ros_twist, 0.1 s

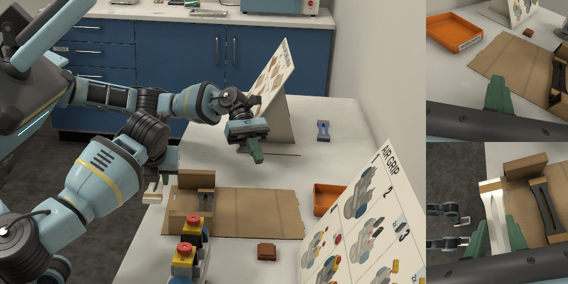R 514 -94 93, -6 62 -78, 100 10 0, 29. L 735 119 67, 40 -79 -46, -90 -45 -1, 0. Base. Camera 770 -1153 640, -11 92 -39, 99 13 2

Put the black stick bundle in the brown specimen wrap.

right_twist: {linear: {x: 0.176, y: 0.095, z: -0.074}, angular: {x: 0.00, y: 0.00, z: 0.00}}
right_gripper: {position: 0.000}
left_twist: {linear: {x: 0.000, y: 0.000, z: 0.000}, angular: {x: 0.00, y: 0.00, z: 0.00}}
left_gripper: {position: 0.000}
cmd_vel: {linear: {x: 0.000, y: 0.000}, angular: {z: 0.00}}
